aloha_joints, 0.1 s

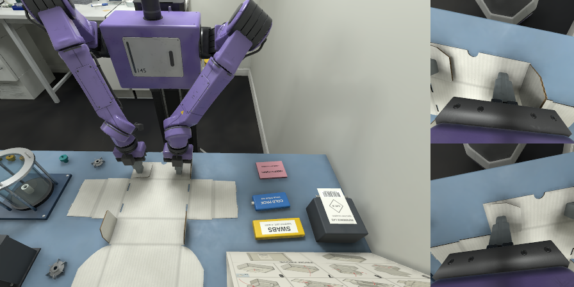R joints 134 -10 24 110 -11 -28 47, 422 -56 19, 0 6 -100, 0 100 6, 0. L joints 124 14 33 113 -52 -40 76, 424 90 15, 0 -9 -100, 1 100 -9, 0. Torso joints 701. Base. Camera 883 211 655, -68 2 -73, 1 100 2
[2.165, 0.249, 0.578, 1.966, -0.911, -0.691, 1.326, 0.00, 2.342, -0.180, 0.416, 1.914, -0.186, -0.485, 0.823, 0.00, 0.701, 0.000, 0.000, 0.000]

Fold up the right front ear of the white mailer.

[2.157, 0.247, 0.577, 1.964, -0.916, -0.682, 1.325, 0.00, 2.458, -0.097, 0.470, 1.958, -0.175, -0.602, 0.868, 0.00, 0.701, 0.000, 0.000, 0.000]
